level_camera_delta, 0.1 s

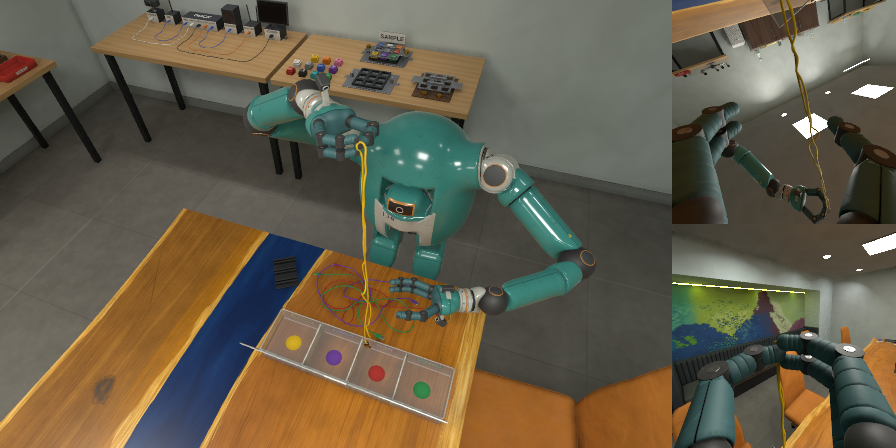R 16 426 536, 40 -17 -90, -92 0 -40, 0, tips 0 -7 130, 12 1 131, -12 2 131. L 117 917 553, -100 -7 0, 3 -36 -93, 98, tips 0 58 145, 12 -57 147, -12 -57 146. Base. Camera 2017, -3 75 66, 100 4 0

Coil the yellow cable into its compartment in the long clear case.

R500501499500500500500t500509494i500494496m500493496 L483486488509500501501t500500500i500500500m500501500 B500500500
